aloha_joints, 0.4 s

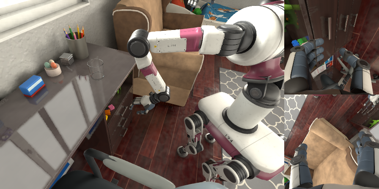R joints 170 2 79 82 138 91 165, 520 76 702, 0 0 -100, 0 100 0, 126, tips 0 -75 145, 23 74 147, 0 74 147, -23 74 147. L joints 113 54 8 119 2 76 -12, 382 521 143, 37 56 -74, -58 -49 -66, 40, tips 0 30 145, 23 -28 146, 0 -28 146, -23 -28 146. Torso joints 46. Camera -183 797 905, 62 -35 -70, -43 -90 6
[1.964, 0.946, 0.144, 2.074, 0.033, 1.333, -0.208, 0.32, 0.000, 0.030, 0.145, 0.023, -0.028, 0.146, 0.000, -0.028, 0.146, -0.023, -0.028, 0.146, 2.959, 0.038, 1.384, 1.425, 2.416, 1.582, 2.879, 1.00, 0.000, -0.075, 0.145, 0.023, 0.074, 0.147, 0.000, 0.074, 0.147, -0.023, 0.074, 0.147, 0.046]

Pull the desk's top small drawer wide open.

[1.732, 0.882, 0.269, 1.925, -0.110, 1.439, -0.038, 0.32, 0.000, 0.030, 0.145, 0.023, -0.028, 0.146, 0.000, -0.028, 0.146, -0.023, -0.028, 0.146, 2.959, 0.038, 1.384, 1.424, 2.416, 1.583, 2.879, 1.00, 0.000, -0.075, 0.145, 0.023, 0.074, 0.147, 0.000, 0.074, 0.147, -0.023, 0.074, 0.147, 0.046]
